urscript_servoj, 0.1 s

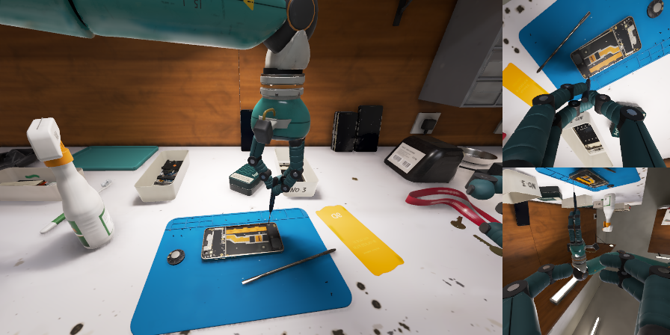R joints -15 49 3 120 -40 44 -5, 338 -223 932, 50 87 0, -87 50 -1, 33, tips 0 -26 130, 12 25 131, -12 24 131. L joints 90 21 -73 75 -100 86 135, 480 -47 863, 1 -1 -100, 45 89 0, 0, tips 0 9 145, 12 -7 147, -12 3 143. Torso joints 470. Base. Head -1 29. Camera 198 -1 1047, 88 -1 -48, -1 -100 0
servoj([-0.2536, 0.8615, 0.0462, 2.0873, -0.7020, 0.7657, -0.0948]) # right
rq_move(187) # right
set_thumb([0.000, -0.026, 0.130]) # right
set_index([0.012, 0.025, 0.131]) # right
set_middle([-0.012, 0.024, 0.131]) # right
servoj([1.5691, 0.3646, -1.2746, 1.3118, -1.7484, 1.5002, 2.3559]) # left
rq_move(255) # left
set_thumb([0.000, 0.009, 0.145]) # left
set_index([0.012, -0.007, 0.147]) # left
set_middle([-0.012, 0.003, 0.143]) # left
set_torso([0.470])
set_base([0.000, 0.000, 0.0000])
set_head([-0.0102, 0.4975])

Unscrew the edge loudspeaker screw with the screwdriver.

set_middle([-0.012, 0.025, 0.131]) # right
servoj([1.5585, 0.3610, -1.2617, 1.3082, -1.7658, 1.5060, 2.6303]) # left
set_thumb([0.000, -0.002, 0.140]) # left
set_index([0.012, 0.010, 0.139]) # left
set_middle([-0.012, 0.006, 0.142]) # left
set_base([0.000, 0.000, 0.0001])
set_head([-0.0102, 0.4946])
